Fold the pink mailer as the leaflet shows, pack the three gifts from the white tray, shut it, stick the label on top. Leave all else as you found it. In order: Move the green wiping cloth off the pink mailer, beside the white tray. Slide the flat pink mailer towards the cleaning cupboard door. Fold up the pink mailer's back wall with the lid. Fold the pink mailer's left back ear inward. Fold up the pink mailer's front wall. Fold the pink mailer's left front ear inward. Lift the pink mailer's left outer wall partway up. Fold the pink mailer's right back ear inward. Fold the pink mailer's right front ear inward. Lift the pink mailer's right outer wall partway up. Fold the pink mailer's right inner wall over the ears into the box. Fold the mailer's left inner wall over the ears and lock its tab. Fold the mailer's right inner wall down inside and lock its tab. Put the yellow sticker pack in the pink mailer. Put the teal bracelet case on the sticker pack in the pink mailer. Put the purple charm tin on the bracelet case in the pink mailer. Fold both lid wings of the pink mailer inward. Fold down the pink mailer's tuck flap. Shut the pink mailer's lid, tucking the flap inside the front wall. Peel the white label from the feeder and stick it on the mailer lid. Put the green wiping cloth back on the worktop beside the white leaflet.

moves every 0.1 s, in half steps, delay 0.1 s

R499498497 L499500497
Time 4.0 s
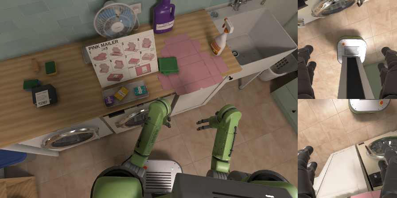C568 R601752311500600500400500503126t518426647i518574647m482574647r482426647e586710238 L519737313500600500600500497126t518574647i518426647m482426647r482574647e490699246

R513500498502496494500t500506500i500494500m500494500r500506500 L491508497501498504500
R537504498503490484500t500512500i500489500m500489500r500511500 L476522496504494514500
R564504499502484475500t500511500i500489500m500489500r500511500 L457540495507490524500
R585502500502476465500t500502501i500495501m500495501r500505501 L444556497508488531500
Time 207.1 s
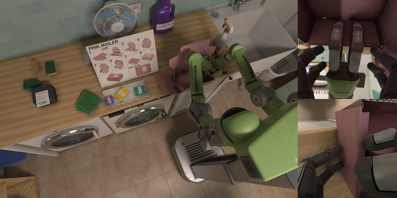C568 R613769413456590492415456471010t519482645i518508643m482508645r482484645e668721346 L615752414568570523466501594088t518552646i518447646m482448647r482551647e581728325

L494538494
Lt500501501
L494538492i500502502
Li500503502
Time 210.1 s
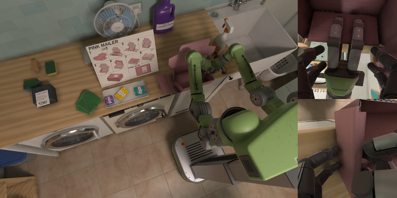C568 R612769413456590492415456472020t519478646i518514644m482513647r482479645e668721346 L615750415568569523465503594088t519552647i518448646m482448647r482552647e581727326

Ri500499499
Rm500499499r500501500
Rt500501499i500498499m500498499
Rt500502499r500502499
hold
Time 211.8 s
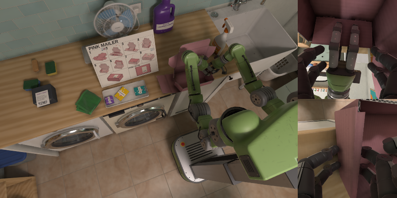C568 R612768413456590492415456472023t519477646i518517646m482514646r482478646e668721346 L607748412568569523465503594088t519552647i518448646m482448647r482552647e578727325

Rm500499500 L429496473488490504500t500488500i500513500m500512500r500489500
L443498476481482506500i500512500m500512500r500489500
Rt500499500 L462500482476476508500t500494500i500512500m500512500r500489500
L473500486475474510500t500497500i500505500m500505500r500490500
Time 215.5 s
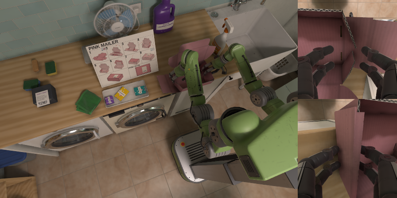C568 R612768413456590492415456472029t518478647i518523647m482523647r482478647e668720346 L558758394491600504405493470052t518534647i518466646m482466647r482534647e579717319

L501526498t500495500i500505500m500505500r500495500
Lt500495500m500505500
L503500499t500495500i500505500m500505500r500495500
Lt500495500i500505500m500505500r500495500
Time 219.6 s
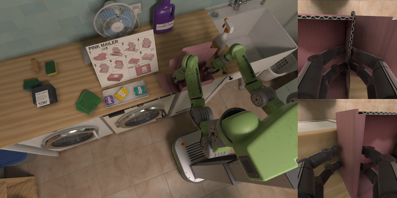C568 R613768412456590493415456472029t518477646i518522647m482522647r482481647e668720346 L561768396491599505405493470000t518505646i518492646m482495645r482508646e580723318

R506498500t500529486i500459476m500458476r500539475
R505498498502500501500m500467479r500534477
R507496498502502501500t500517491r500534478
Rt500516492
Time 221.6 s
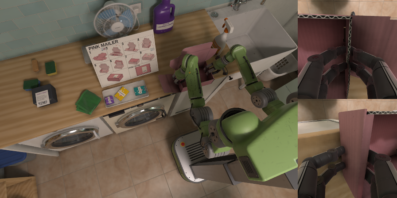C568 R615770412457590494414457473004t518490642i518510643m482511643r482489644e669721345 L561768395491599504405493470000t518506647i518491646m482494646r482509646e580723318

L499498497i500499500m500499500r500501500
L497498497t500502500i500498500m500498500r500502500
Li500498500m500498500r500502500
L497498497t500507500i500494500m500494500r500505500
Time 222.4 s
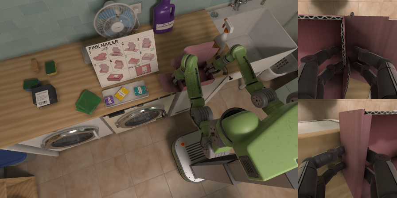C568 R615770412457590494414457473004t518490642i518510642m482510643r482489644e669721344 L559766394491600504405493470018t518515647i518481647m482486647r482517647e579722318

L506444500t500519499i500487500m500485500r500514500
L508442501500502500500t500520499i500484500m500482500r500518500
Ri500471482m500470480 L509450503499508496500t500516500i500482500m500481500r500519500
L513462505501514492500t500514501i500482500m500481500r500519500
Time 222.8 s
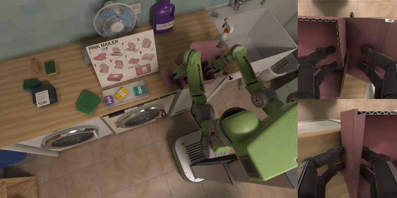C568 R615770413456590494414457473004t518489642i518509642m482509642r482489644e669721344 L561754395491600505404493472052t519536646i518467647m482470647r482532647e579716319

L518478504502522488500t500512501i500483500m500483500r500517500
L522492504503530486500i500490499r500509499
L524498504503534484500i500497500
L525498507505534485500r500501500
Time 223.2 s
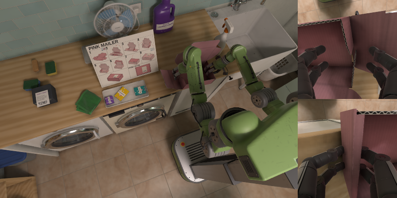C568 R615770413456590494414456473004t518489643i518509642m482509642r482489644e669721344 L565750396501600507401502490084t519549647i518450647m482452647r482549647e579713320

L525500507507532486500
Ri500472483m500471481 L523500506507532486500
L523498506509532486500
L525498507509532486500
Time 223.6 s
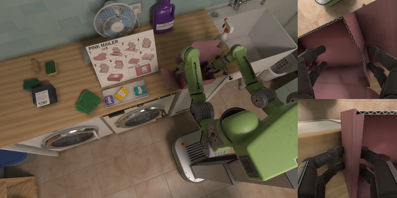C568 R615770413456590494414456473004t518489643i518509642m482509642r482489644e669721345 L571750398514599510402513515083t519550647i518450647m482451647r482551647e578713321

L526500505510532484500
L525498507512532485500
L525498507514532486500r500498500
Ri500473484m500472483r500534478 L526500505513530488500
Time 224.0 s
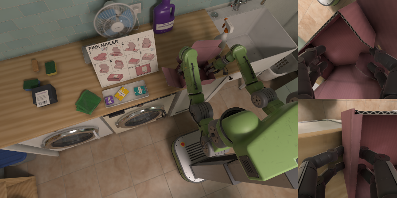C568 R615770413456590494414456473003t518489643i518508642m482508642r482489644e669721344 L577750400527595512411521540083t519550647i518450647m482450647r482551647e577715321

L524500504515530488500r500498500
L523498506515530486500
L525498507517530487500
L525500507517530487500
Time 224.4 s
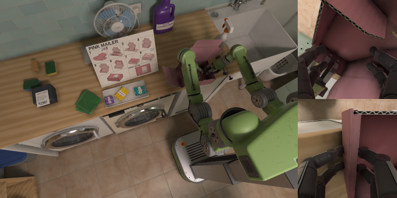C568 R615770413456590494414456473003t518489643i518508642m482508642r482489644e669721344 L583750402540591515424523561083t519550647i518450647m482450647r482549647e576717321

L525500507519530488500
L525498507519528488500
L524500504519528488500r500501500
L523500506521526488500
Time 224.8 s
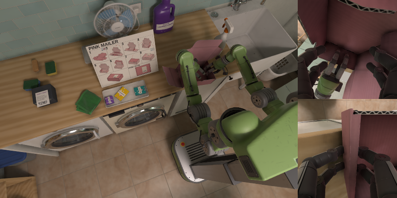C568 R615770413456590494414456473003t518489643i518508642m482508642r482489644e669721344 L589749404551584517442519579083t519550647i518450647m482450647r482549647e576720322

L525498507523526489500
L525498507523526489500
L526500505523524489500
Rt500518490m500473484r500534477 L528500506523522489500
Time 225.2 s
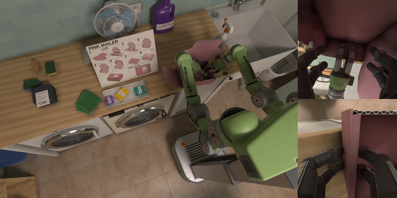C568 R615770412456590494414456473003t518489643i518508642m482508642r482489644e669721344 L594749405562576519461509592083t519550647i518450647m482450647r482550647e576723322

L541500510515516493500
L552498514510510497500
L554500515
L550502514501500498500
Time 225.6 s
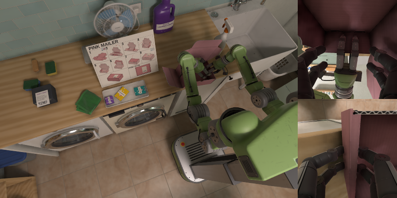C568 R615770412456590494414456473003t518489643i518508641m482508642r482489644e669721344 L604749408567571520471500596083t519550647i518450647m482450647r482550647e577726323

L545502512
L539504510
L535502508
L531502509
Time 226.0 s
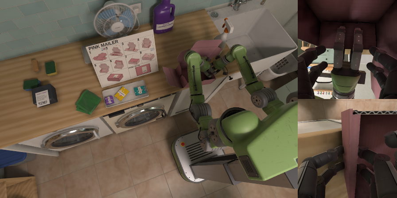C568 R615770412456590494414456473003t518489643i518508641m482508642r482489644e669721344 L613750411567571520471501596083t519550647i518450647m482450647r482550647e580726325

L520502505
hold
Ri500474485r500534476
hold
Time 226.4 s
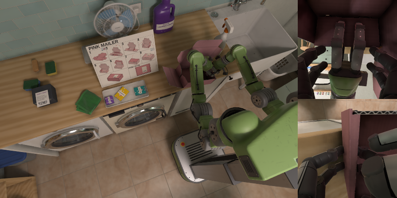C568 R615770412456590494414456473003t518489643i518508641m482508642r482489644e669721344 L617751412567571520471501596083t519550647i518450647m482450647r482550647e582727326

Rt500516491i500477488m500476487r500531479
Rt500512494i500482492m500481491r500526484
Rt500509496i500486495m500485494r500523487
Rt500507497i500488496m500487495r500520489
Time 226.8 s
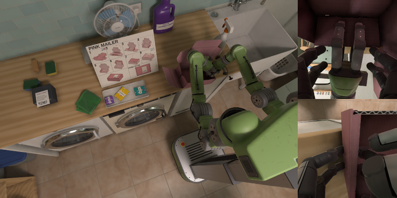C568 R615770412456590494414456473004t518489643i518509642m482509642r482489644e669721344 L617751412568571520471501596083t519550647i518450647m482450647r482550647e582727325

Rt500506497i500489496m500488495r500518490
Rt500505498i500490497m500489496r500517491
Rt500504498i500491497m500490496r500516492
Rr500515492
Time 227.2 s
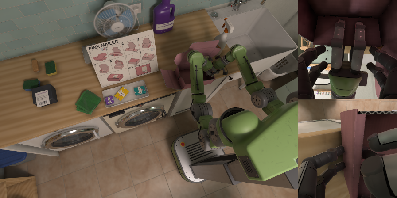C568 R614769412456590494414456473005t518489643i518510643m482510643r482489644e669721344 L616751412568571520471501596083t519550647i518450647m482450647r482550647e582727325

Rt500503498i500491496m500490496
Rt500503499r500513493 L503498499
Rt500502499i500491496r500512494 L506498500
L510500501
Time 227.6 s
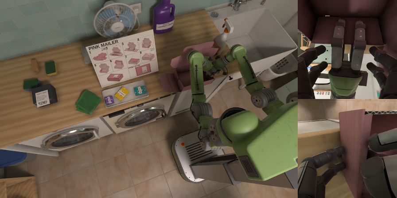C568 R614770412456590494414456473006t518489642i518511644m482512644r482490643e669721344 L617750412568571520471501596083t519550647i518450647m482450647r482550647e582727325

L506508500
L503512499
L499512497
Rt500502500r500511495 L498512495
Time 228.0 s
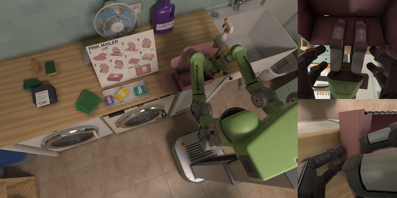C568 R614770412456590494414456473006t518488642i518511644m482512644r482489643e669721344 L618752413568571520471501596083t519550647i518450647m482450647r482550647e582727326

L496516494
L496520494i500499500
L496524494
L496528494
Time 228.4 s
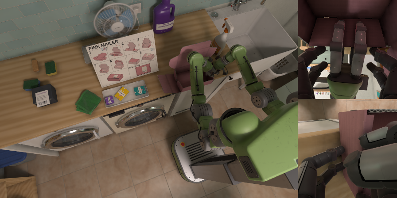C568 R614770412456590494414456473007t518488643i518511644m482512644r482489643e669721344 L617753412568570521470500596084t518550647i518450646m482450647r482550647e582728325

hold
Rm500487494 L496528492
Lt501501500
Ri500490495
Rr500510495
hold
Rt500501500r500510496
L498520495t502500500
Ri500489495 L498510495
